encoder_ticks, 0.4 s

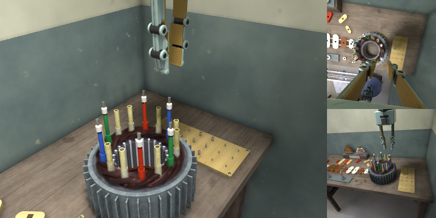R joints 10 32 94 0 54 -10, 809 -130 341, 0 0 -100, 0 -100 0, 42. Torso joints 166. Camera 467 335 565, 52 -67 -52, -79 -61 -1
2157,2412,3121,2051,2657,1938,42,166

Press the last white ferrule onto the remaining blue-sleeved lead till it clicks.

2157,2402,3101,2051,2691,1938,50,166
